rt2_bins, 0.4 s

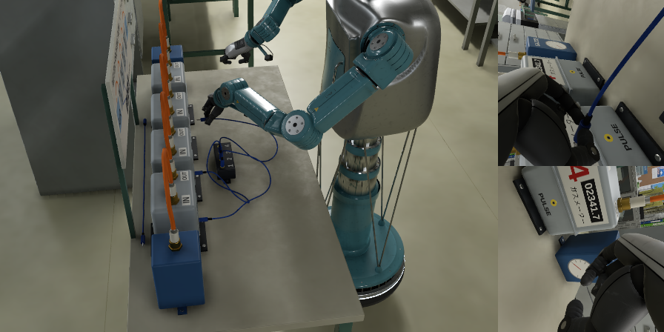R 401 -357 171, 0 -53 -85, 100 0 0, 13, tips 18 28 106, 17 67 107, 7 44 74. L 538 -58 130, 54 0 -84, 0 100 0, 2, tips 18 -34 106, 19 -57 108, 6 -46 62. Base. Camera 590 1507 1204, -10 -77 -63, -99 13 -1

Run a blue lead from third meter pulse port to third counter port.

0 128 128 128 127 128 128 220 128 128 128 128 128 128 128 128 128 129 126 120 128 129 128 254 128 128 128 128 128 128 128 128 128 128 128 128
